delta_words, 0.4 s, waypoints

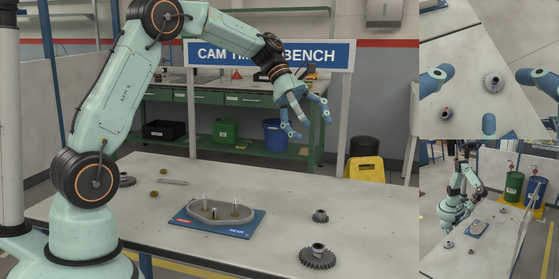R 244 269 972, 37 71 -60, -93 24 -28, 75, tips 0 -52 147, 36 21 144, -36 21 144. Base. Camera 581, -1 29 96, 100 2 0

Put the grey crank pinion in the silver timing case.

R right 47 down 96 away 58 tipaway 15 ccw 1 tipleft 10 close 23t500517489i491495488m509495488
